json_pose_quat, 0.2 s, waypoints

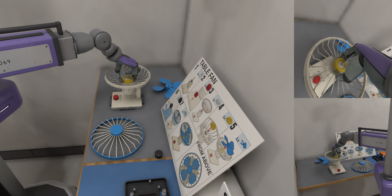R 436 483 132, 0 -2 -100, 69 73 -2, 50, tips 15 15 122, 24 80 123, 7 80 123, -8 30 76, -18 32 67. Camera 717 -220 596, -21 77 -61, 96 27 1
{"arm": {"position": [0.436, 0.483, 0.132], "rotation": [0.002, 0.370, 0.929, -0.010], "gripper": 0.050, "thumb": [0.015, 0.015, 0.122], "index": [0.024, 0.080, 0.123], "middle": [0.007, 0.080, 0.123], "ring": [-0.008, 0.030, 0.076], "little": [-0.018, 0.032, 0.067]}}

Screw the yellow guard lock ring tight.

{"arm": {"position": [0.437, 0.483, 0.134], "rotation": [0.000, 0.143, 0.990, -0.002], "index": [0.024, 0.081, 0.123], "middle": [0.007, 0.081, 0.123], "ring": [-0.009, 0.031, 0.078], "little": [-0.018, 0.032, 0.071]}}
